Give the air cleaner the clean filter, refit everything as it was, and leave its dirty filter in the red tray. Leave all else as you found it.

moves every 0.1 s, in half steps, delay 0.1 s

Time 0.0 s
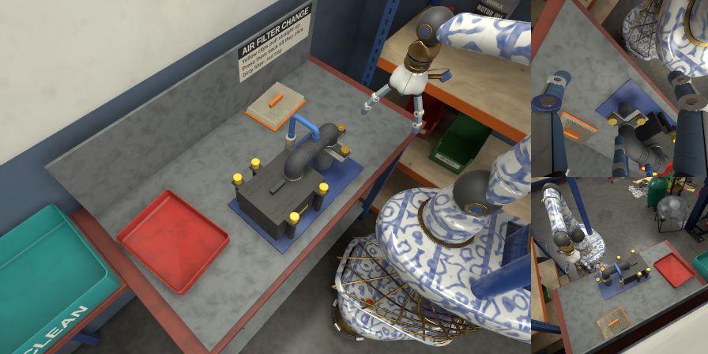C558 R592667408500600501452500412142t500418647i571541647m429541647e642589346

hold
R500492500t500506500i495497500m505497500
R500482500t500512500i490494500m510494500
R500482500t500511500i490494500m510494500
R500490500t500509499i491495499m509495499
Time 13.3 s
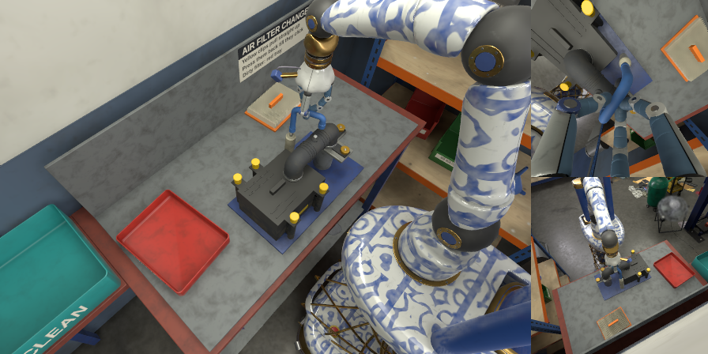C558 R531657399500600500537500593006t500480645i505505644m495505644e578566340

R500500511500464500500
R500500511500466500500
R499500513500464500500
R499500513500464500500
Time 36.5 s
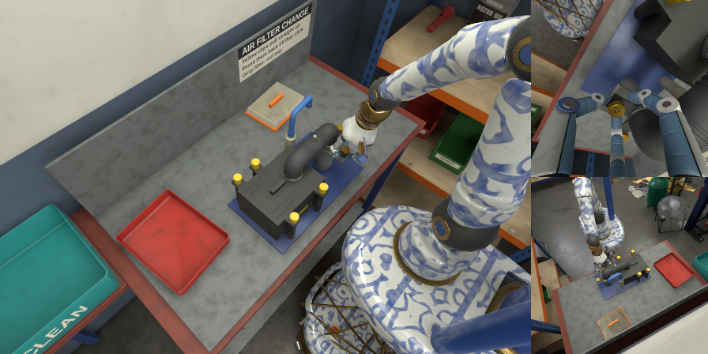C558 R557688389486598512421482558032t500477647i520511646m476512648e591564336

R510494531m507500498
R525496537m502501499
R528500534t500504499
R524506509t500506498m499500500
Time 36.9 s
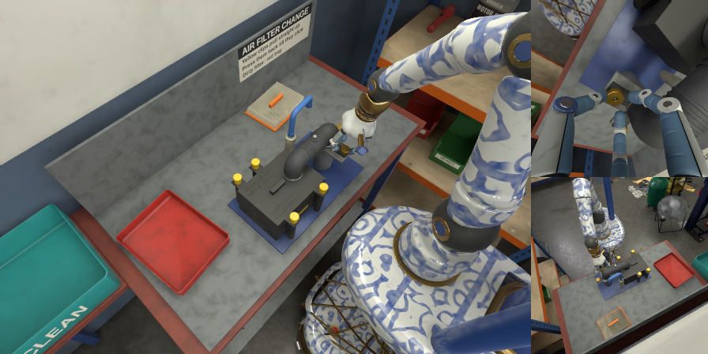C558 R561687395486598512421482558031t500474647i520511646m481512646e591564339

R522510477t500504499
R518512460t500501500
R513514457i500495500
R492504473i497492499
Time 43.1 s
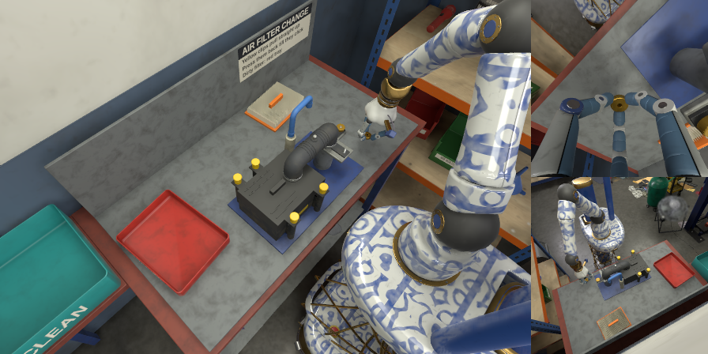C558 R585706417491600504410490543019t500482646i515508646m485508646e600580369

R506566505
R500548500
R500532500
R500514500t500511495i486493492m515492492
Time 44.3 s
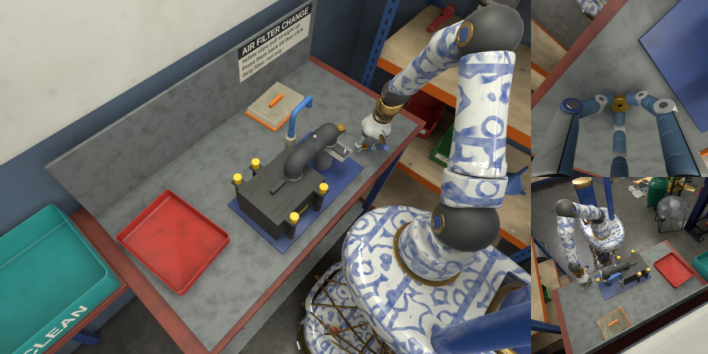C558 R586720418492600505410491543020t500482646i516509646m485509646e599587376

Rt500499500i501501500m499501500
Rt500498500i501501500m498501500
Rt500497500i502501500m498501500
Rt500493501i504502500m495503500
Rt500491501i505502500m495503500
Rt500490502m496502500
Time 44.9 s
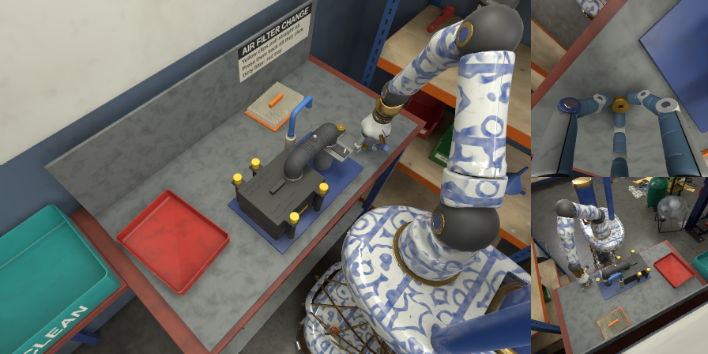C558 R586720418492600505410491543027t500480645i519511646m480512647e599587376

Rt500490502
R499498499t500491503
R499482499t500491503
R499464499500498500500
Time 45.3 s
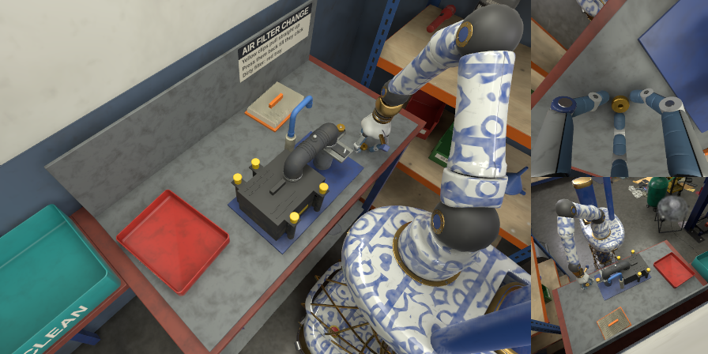C558 R586719418492600505410491543038t500471647i522513646m478513647e599586375

R499446499500486500500t500502500
R496436499499472499500t500506499
R490434499500466497500
R480436498500464497500
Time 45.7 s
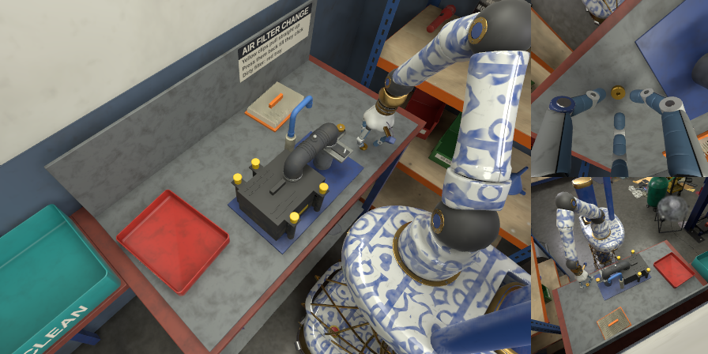C558 R586707418493600504405492530037t500472647i523513646m477513647e600579367

R474442495498464496500
R470446494498464496500
R466450493500464497500
R461454491500464497500
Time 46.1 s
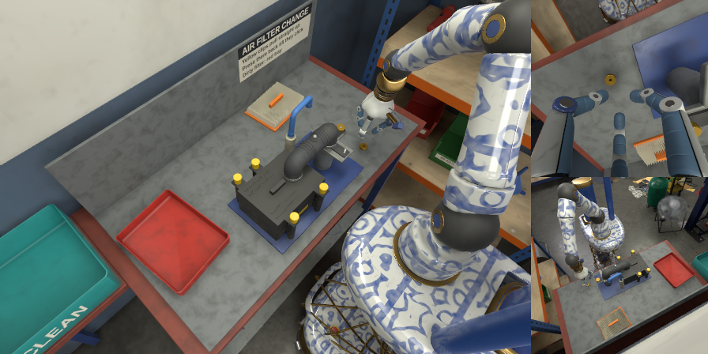C558 R580695417495600502400495503036t500473647i523513646m477513647e598574360

R456458492498466496500
R452458490498466496500
R447460489500464497500
R446464488500464497500
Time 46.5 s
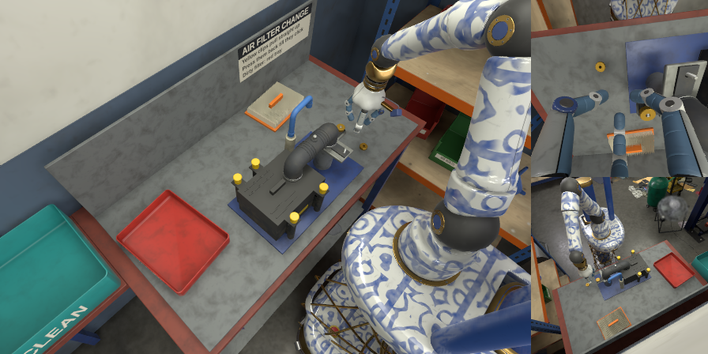C558 R570685415498600501403498476036t500473647i523513646m477513647e595571355

R452470490500470497500
R460478493500476497500
R477486495
R491494497499496501500
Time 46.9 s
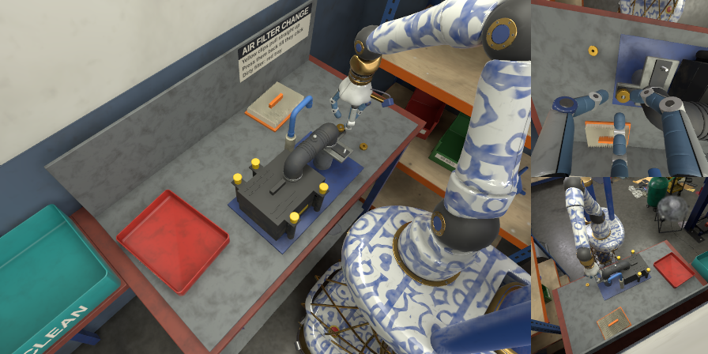C558 R560679413500600501410500456036t500473647i523513646m477513647e593570353

hold
R501500501500500500500
hold
hold
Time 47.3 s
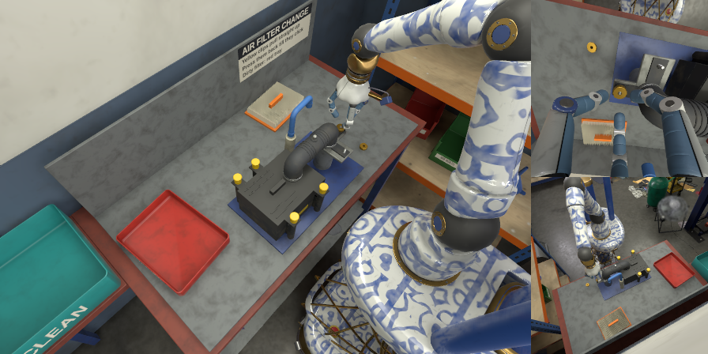C558 R560679412499600501410500456036t500473647i523513646m477513647e593570353

R499520501
R497542503
R497548503
R499540501
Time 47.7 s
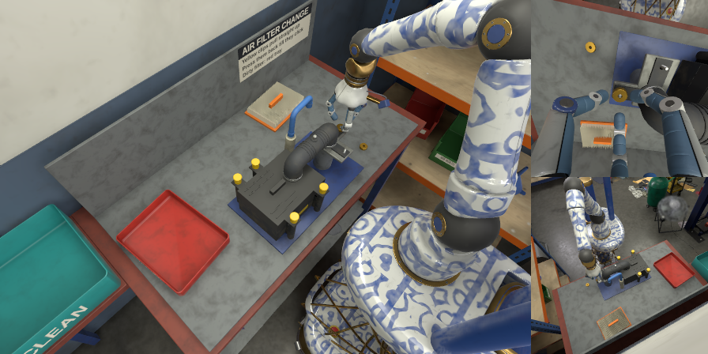C558 R560685413499600501410500456036t500473647i523513646m477513647e592573358

R500524500
hold
hold
Rt500503500i498499500m503498500
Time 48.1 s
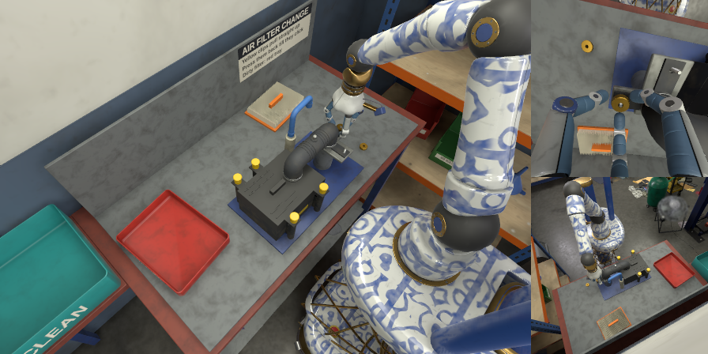C558 R560689413499600501410500456036t500473647i523513646m477513647e591574359

Rt500505500i496498500m504497500
Rt500505500m504497500
Rt500505500i496498500m505497500
Rt500505500i496498500m505498500
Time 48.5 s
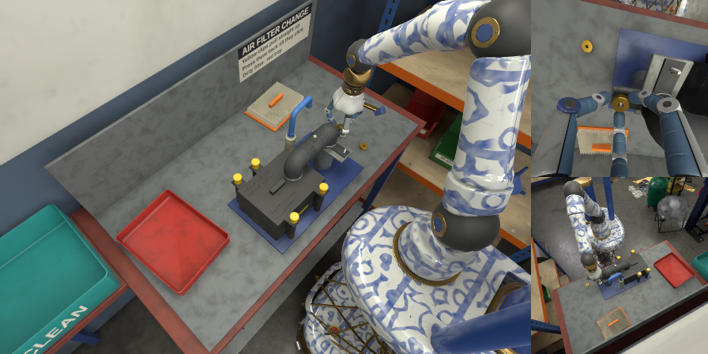C558 R560689413499600501410500456027t500479647i519511646m482510647e592574359

Rt500505500i496498500m505498500
Rt500505500i500501500m501500500
Rt500501499i498499499m503499499
Rt500511494i484491492m516491491
Rt500521487i471483481m528483480
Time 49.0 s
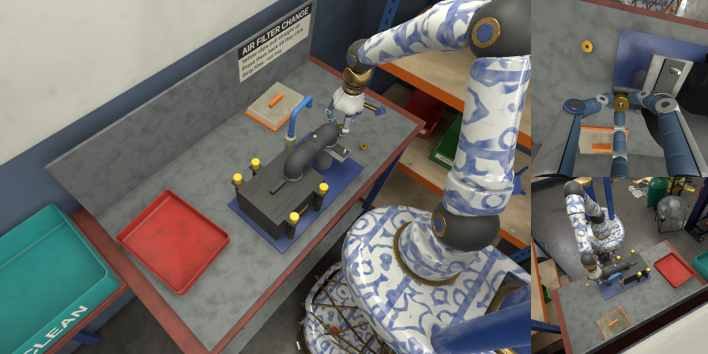C558 R560689413499600501410500456021t500483646i518510647m484509647e592574359

Rt500528482i465479472m535479471
R501498501500492500500i466480473m534480472
R501498501500484500500t500527483
R501498501500480500500i468479474
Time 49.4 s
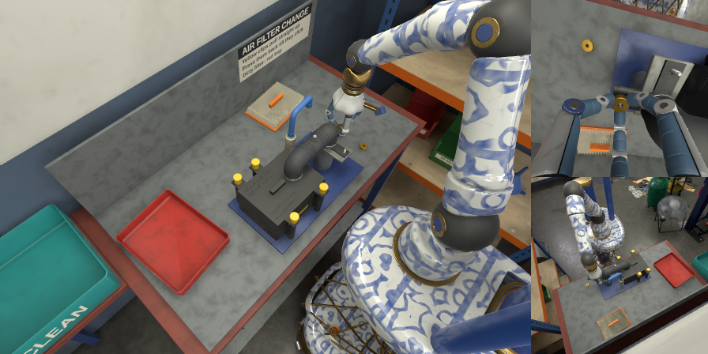C558 R560689413499600501413500451018t500484645i515511646m486509646e592574360

R500498500500480500500i469478474
R500498500500486500500
hold
Ri471476474m535483472
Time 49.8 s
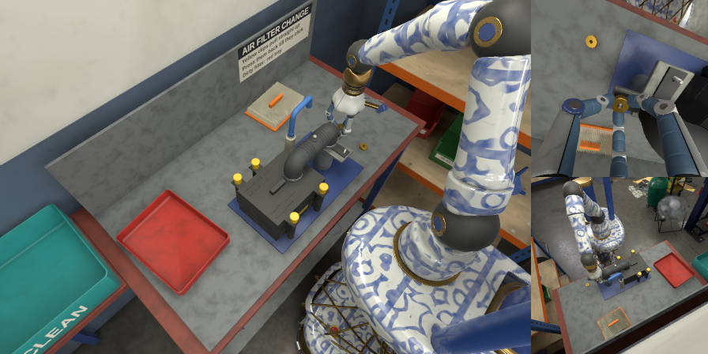C558 R560689413499600501418500443018t500484646i513512646m484507646e593574360

hold
Ri472475474
R500498503500490500500
R500498503500482500500
R500498503500486500500i472474474m536484472
hold
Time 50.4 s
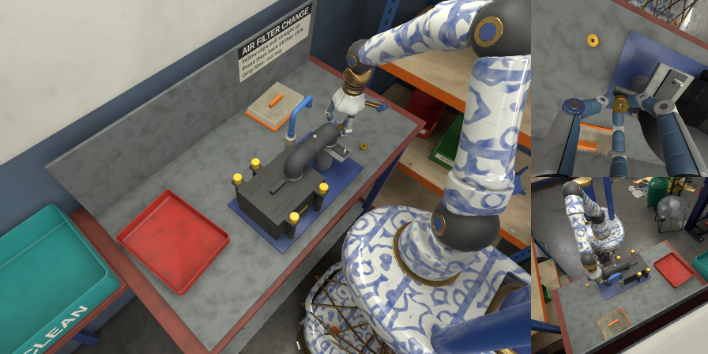C558 R560689413499600501422500437018t500484646i514512646m484507646e593574360

hold
R499498501i470481476m537485472
R499498501500496500500t499529481i466480471m541482466
R499498501500488500500t499531478i463479467m543481461
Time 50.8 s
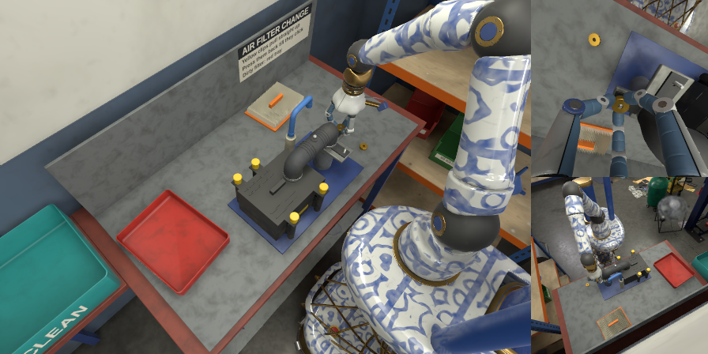C558 R560689413499600501423500436017t500485645i516506645m484507646e593574360

R499498501500482500500t499532477i463479466m543480460
R499498501500486500500
R500498497500494500500i459488467m538473461
Rt500528480i458498471m531466463
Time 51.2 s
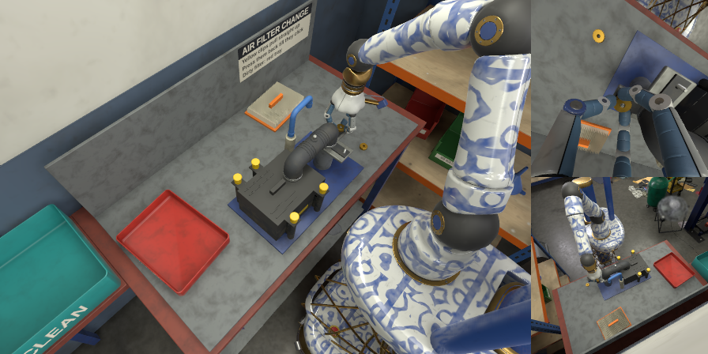C558 R559690415499600501429500430014t500489643i511489638m496518643e594574361

Ri469500477m527467466
Rt500518488i477498483m521476476
Rt500506497i492500496m506492495
Rt500499500i500501500m498501501
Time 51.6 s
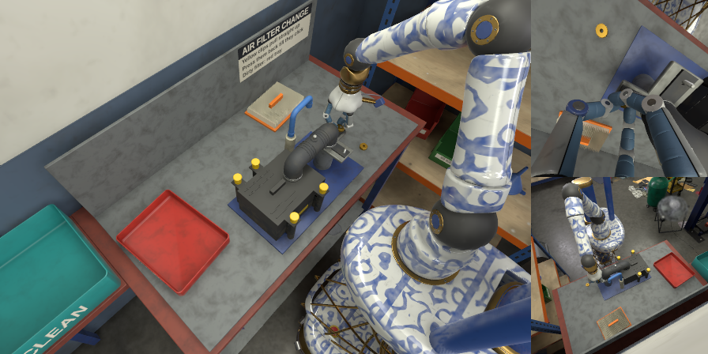C558 R558690415499600502429500429011t500493642i509486636m502517641e593575361

Rt500499499i500502500m497501500
Rt500500498i499503499m499501499
Rt500500498i499503499m502501498
Rt500497499i505506502m495500500
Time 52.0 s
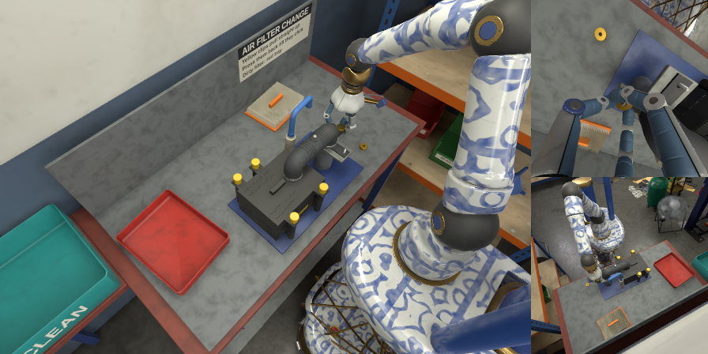C558 R559689414499600501429500429019t500486644i513487637m495520644e594574360

Rt500490501i509513506m488499501
Rt500487502i508518507m483495502
Rt500488503i509519508m486495503
R500500500t500496502i506516505m492496502
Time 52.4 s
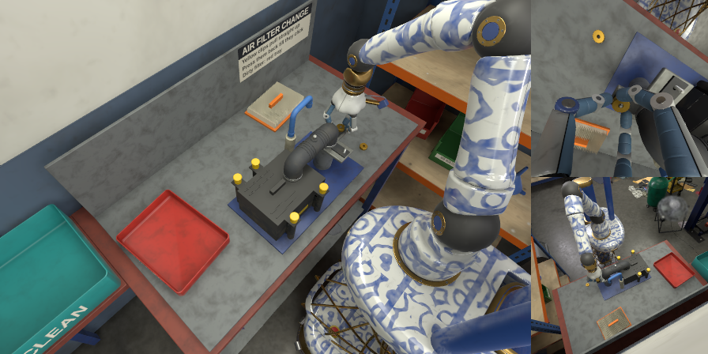C558 R560689413499600501429500429030t500475645i520501643m482517645e594574360

Rt500501501i503511503m498498501
Ri500505501
Ri499501500m500499500
hold
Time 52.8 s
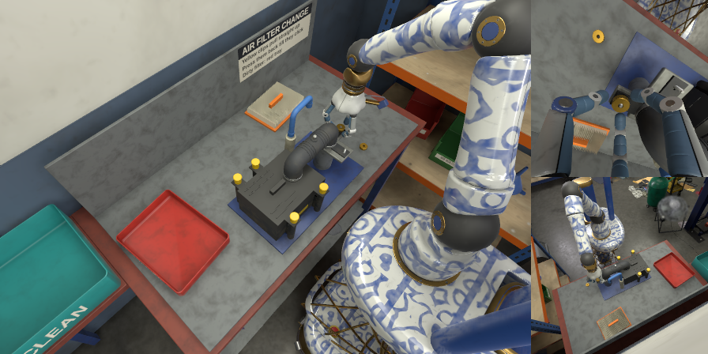C558 R560689413499600501429500429036t500474646i523513647m478514646e594574360

hold
R500498500500498500500
R501498499500496500500
hold
hold
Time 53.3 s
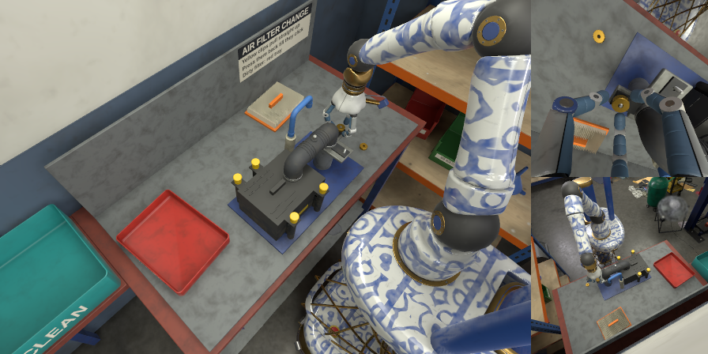C558 R560689413499600501430500428036t500474646i523513647m478513646e594574360

hold
R476498505500498500500i499500500
R461498510t500508497i488493495m511493495
R486500515t500501500i498499500m501499500
R525500515t500506498i491495496m508495497
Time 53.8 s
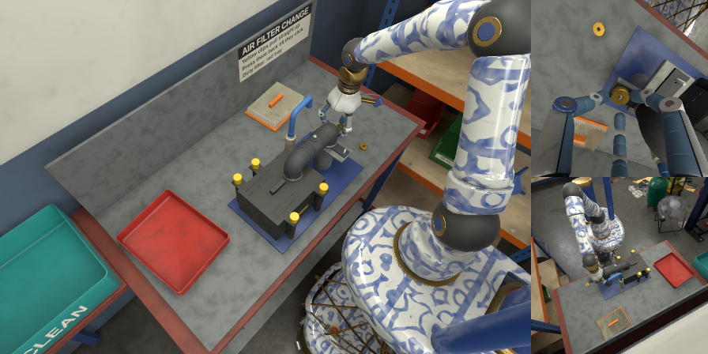C558 R555689414499600501431500427027t500478645i519511645m482511645e592575362

R546498515t500515493i480486488m518489490
R548500510t500524487i471475477m529483479
R534500493t500516491i477472481m520488486
R520500472t500485508i508488502m491509506
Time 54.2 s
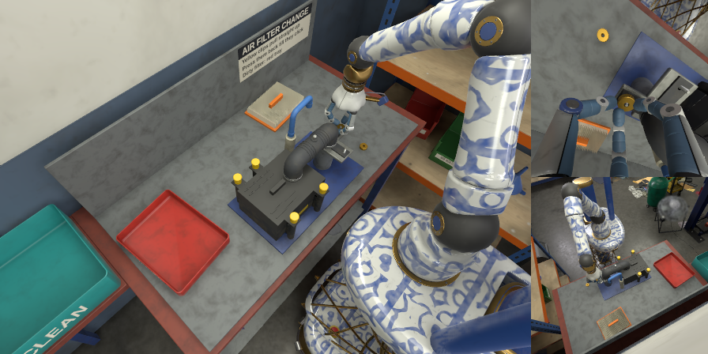C558 R560689415498600501431499427013t500495637i508525644m487502641e595574361

R509500459t500478511i517487505m489512507
R498502455499498499500t500476511i524488508m488519508
R479506475t500490504i514494504m496522507
R466508504t500501500i503499501m502524506
